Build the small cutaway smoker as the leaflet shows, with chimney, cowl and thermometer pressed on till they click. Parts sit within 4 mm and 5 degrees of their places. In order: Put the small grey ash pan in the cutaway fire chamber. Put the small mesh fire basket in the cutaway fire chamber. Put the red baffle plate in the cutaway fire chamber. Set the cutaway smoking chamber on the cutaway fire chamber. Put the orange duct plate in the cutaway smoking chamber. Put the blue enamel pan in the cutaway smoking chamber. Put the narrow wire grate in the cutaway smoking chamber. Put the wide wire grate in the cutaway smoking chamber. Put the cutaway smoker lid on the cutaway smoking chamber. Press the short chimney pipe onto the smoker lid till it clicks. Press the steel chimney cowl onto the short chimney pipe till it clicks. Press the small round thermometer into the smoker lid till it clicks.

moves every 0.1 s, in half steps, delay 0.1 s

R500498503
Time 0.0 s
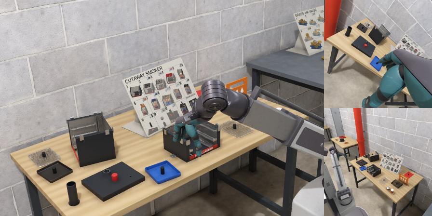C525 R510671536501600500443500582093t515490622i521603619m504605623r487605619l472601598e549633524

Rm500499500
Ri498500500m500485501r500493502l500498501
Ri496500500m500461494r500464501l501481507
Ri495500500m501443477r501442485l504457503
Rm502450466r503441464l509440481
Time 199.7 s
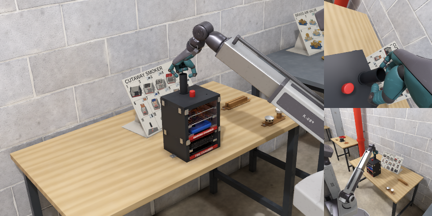C525 R515666670514599507408510538025t515517607i516580607m507532578r492528570l483531561e554625649

Rm499503506r500502505
R503496503m499503504r500502504l500501502
R503482503m500502503r500501504l500501505
R504462504
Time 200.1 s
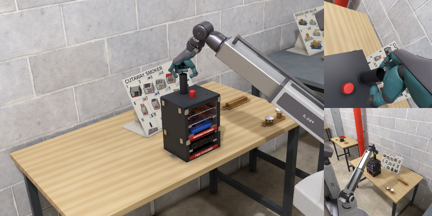C525 R515665670514599507408510538030t515514608i515582609m506536586r492531576l482532566e554625649

R513438515m500500501l500500504
R530426530l500500501
R555448550499500501500l500500501
R577478567
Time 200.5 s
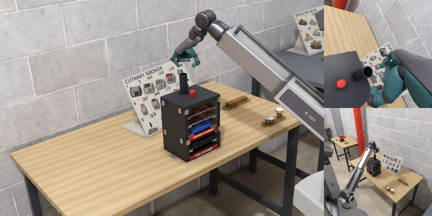C525 R519653674513599507408510538031t515514608i515582609m506536587r491531578l482532570e556615651

R590498574496502502500
R594500572
R598500568499500501500
R599502564499500501500
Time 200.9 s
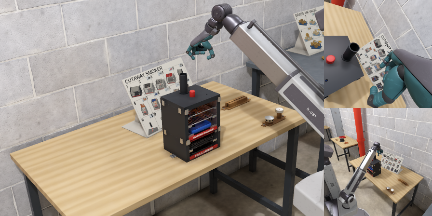C525 R537652689512599505408509539031t515514608i515582609m506536587r491531578l482532570e572613664

R599510558
R599522555497502500500
R598538549496502502500
R595552544
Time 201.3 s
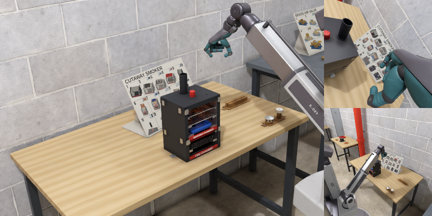C525 R558655700510599503408508539031t515514608i515582609m506536587r491531578l482532570e590615674

R589566536499500501500
R579576529
R573586524
R569590522497502500500
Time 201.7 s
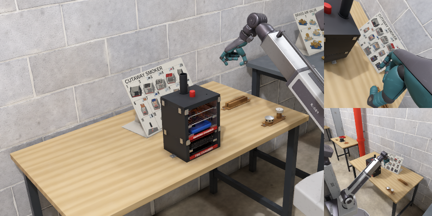C525 R576669707509600502408507539031t515514608i515582609m506536587r491531578l482532570e607628680

R569592520
R567592518499500501500
R569592514
R567592513
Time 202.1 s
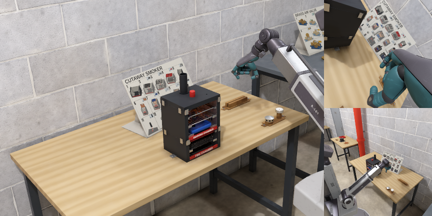C525 R590688710507600500408507539031t515514608i515582609m506536587r491531578l482532570e621645682

R568594511497500500500
R567592510
R570592507
R568592505500502500500
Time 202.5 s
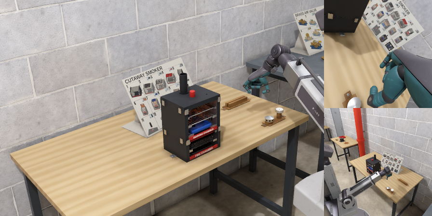C525 R604708711507600499408507539031t515514608i515582609m506536587r491531578l482532570e633662682

R568592503499502501500
R564586501
R554570500
R538552500499500499500
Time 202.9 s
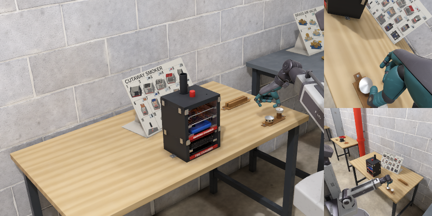C525 R618726711505600498408506540031t515514608i515582609m506536587r491531578l482532570e645679681

R521528500
hold
hold
hold
hold
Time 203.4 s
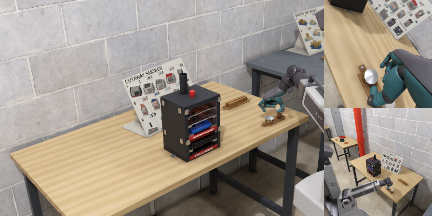C525 R621731711506600498408506540031t515514608i515582609m506536587r491531578l482532570e650684681

hold
R499500501
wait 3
R493516505500498500500
R486532506
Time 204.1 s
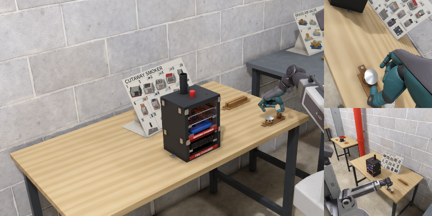C525 R621731711506600498408506540031t515514608i515582609m506536587r491531578l482532570e649684681

R489542506499498501500
R496544504
R500540503
R500532500
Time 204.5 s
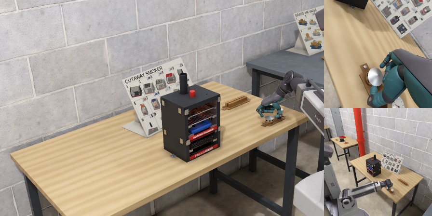C525 R619740712505600497408506538031t515514608i515582609m506536587r491531578l482532570e648690682

R500518500
hold
R501504501
hold
Rt501502499i500498498
Rt502506498i501495496
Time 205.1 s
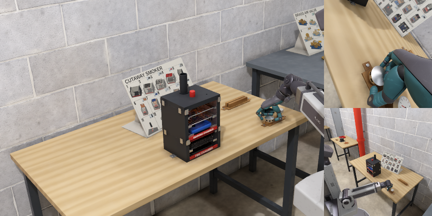C525 R619743712505600497408506539030t515514608i515582609m506536585r491531578l482532570e648694682

hold
Rt501505498i501496498
Rt500499500i501496500
Ri501495500
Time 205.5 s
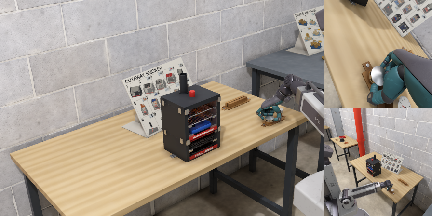C525 R619743712505600497408506539023t517518606i517576605m506536584r491531578l482532570e648694682

Ri500495500
Ri500495500
Ri500495500
Rt500504499i501497498r500500499l501500500
Rt501513497i502489495m500499499r500499496l501500497
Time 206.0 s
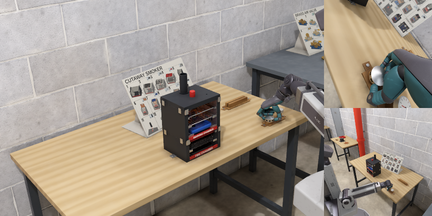C525 R619743712505600497408506539021t516517607i517570606m506536584r491531578l482532570e648694682

Rt501520494i503482490m500498496l502499496
Rt502521493i504481489m500498496r500499496l502499496
Rt502522492i504480489m500499496r500499496l502499496
Rt502517495i503484493m501499496r500499496l501499496
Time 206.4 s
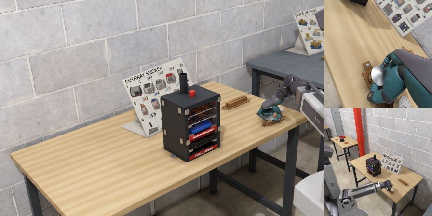C525 R619743712505600497408506539016t517520606i518569604m506534581r492531575l483531566e648694682

Rt502517494i500483492m501499496r500499496l501499496
Rt503519493i500481490m500499496r500499496l501499496
Rt504520493i502480489m500499496r500499496l501499502
Rt503520493
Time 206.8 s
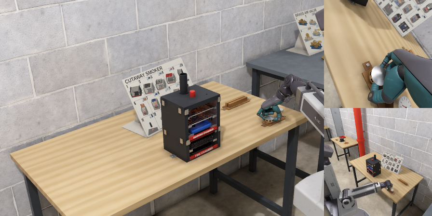C525 R619743712505600497408506539015t516521606i518569605m507533576r492529571l484530561e648694682

hold
hold
Rt502520493
hold
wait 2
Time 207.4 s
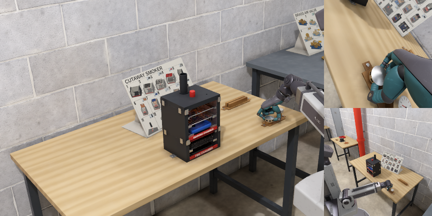C525 R619743712505600497408506539015t516521606i518569605m507532573r492529570l484529562e648694682

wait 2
R500484500
R497464500
R489440500
R475424501
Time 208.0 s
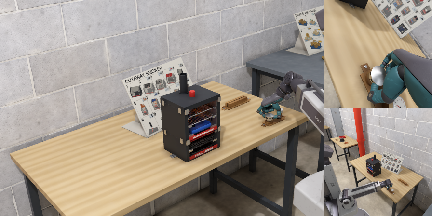C525 R619738712505600497408506539015t516521606i518569605m507532573r492529570l484529562e648691682

R449418502
R428420502
R419424499
R416426497
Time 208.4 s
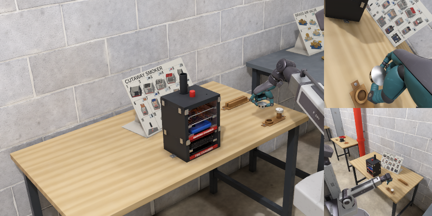C525 R607721712506600497408506538015t516521606i518569605m507532573r492529570l484529562e640678683

R415426492
R417426489500500503500
R417426487
R419426485
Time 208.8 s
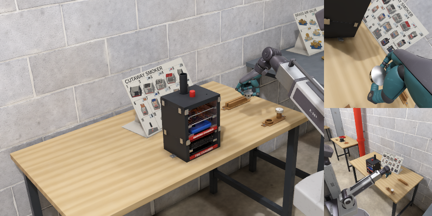C525 R590706710505600497408506538015t516521606i518569605m507532573r492529570l484529562e625664683

R419426482
R420426478
R420426475
R421424474
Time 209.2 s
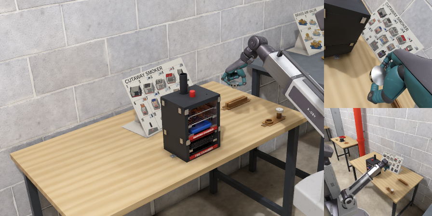C525 R572690706505600498408506539015t516521606i518569605m507532573r492529570l484529562e610651681

R424426471500502503500
R425426469
R425424467
R425426464
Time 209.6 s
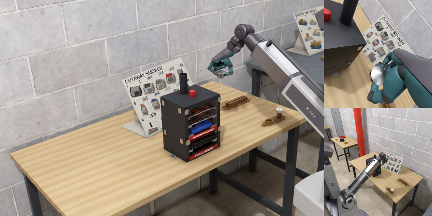C525 R556675700505600498408505539015t516521606i518569605m507532573r492529570l484529562e596637676

R427428461
R427430458
R429432454
R426438448
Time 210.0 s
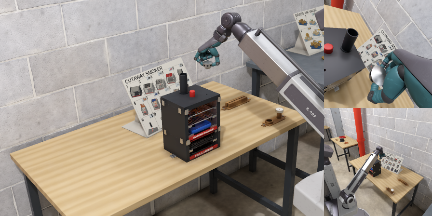C525 R540660691505600498408505539015t516521606i518569605m507532573r492529570l484529562e581623670

R422450443
R421466438
R424486435500500503500
R432504438
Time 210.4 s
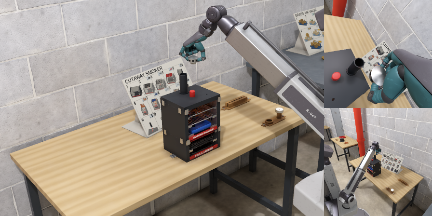C525 R523650678505600498408505539015t516521606i518569605m507532573r492529570l484529562e566613661

R454524458
R476534478
R493526493
hold
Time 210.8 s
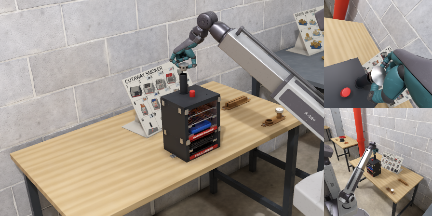C525 R515656670504600498408505539015t516521606i518569605m507532573r492529570l484529562e558616652

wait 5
R503498503
hold
hold
hold
R499506507500504500500
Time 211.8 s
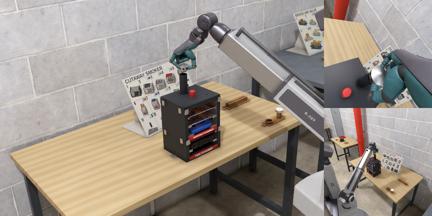C525 R515656670504600498408504539015t516521606i518569605m507532573r492529570l484529562e558617652

R498514509500506500500
R496512507
hold
hold
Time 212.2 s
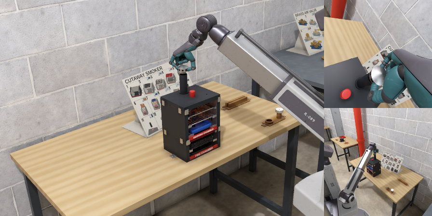C525 R514658671504600498409504542015t516521606i518569605m507532573r492529570l484529562e557619652

hold
R503500503
R503502503
R503506503
R501508501
R500510503
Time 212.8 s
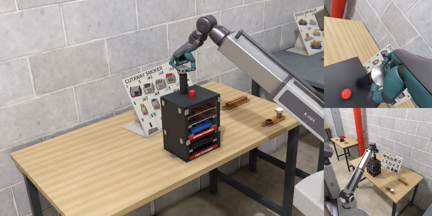C525 R514659671504600498409504542015t516521606i518569605m507532573r492529570l484529562e557620652

R500510503
R503510503
R503510503
R503508503
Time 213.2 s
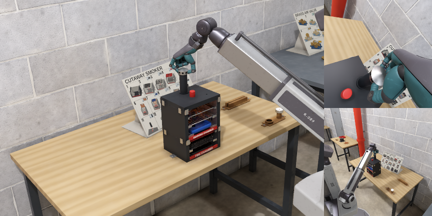C525 R514661671504600498409504542015t516521606i518569605m507532573r492529570l484529562e557622652

hold
R500498503
hold
hold
R503500503
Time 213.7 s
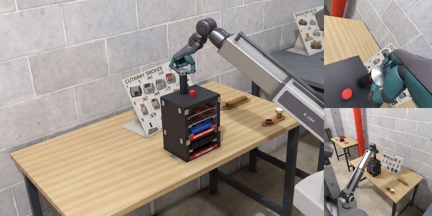C525 R514661671504600498409505542015t516521606i518569605m507532573r492529570l484529562e557622652

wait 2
R501502501
R501508501
R501514501
R500518503
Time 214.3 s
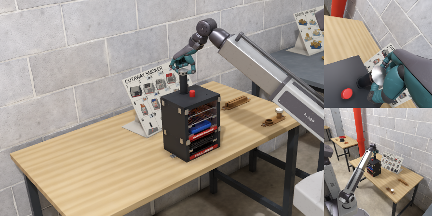C525 R514662671504600498409504542015t516521606i518569605m507532573r492529570l484529562e557623652

R502522504
R502526504
R500526503
R500528503
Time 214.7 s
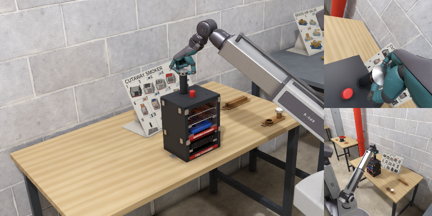C525 R514662671504600498409504542015t516521605i518569603m507532573r492529570l484529562e557624652

Rt502517496l500500502
hold
Ri503483493
Ri503484493
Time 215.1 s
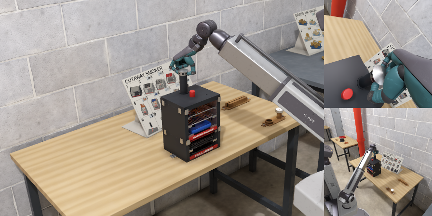C525 R514663671503600498409504542015t517521605i519568603m507532573r492529570l483529563e557624652

Ri502484493
R500502503t500503499i497500501m499504513r499502507l499504507
R501508501t500507498i498496500m499503510r499502504l500503505
Rt501511497i500491498m500501502r500501498l501502500
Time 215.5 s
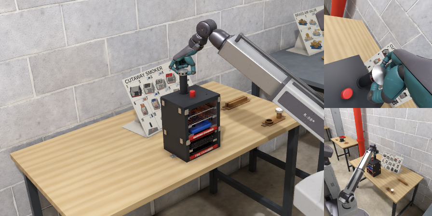C525 R514662671504600498409504542016t517521606i519570604m506533578r492530574l482530566e557624652

R501508501i501490496m501499497r500499496l502500496
R501504501t500510497m501499496r500499496
Rm500499496r500499496l501500496
Rm500499496r500499496l501500496
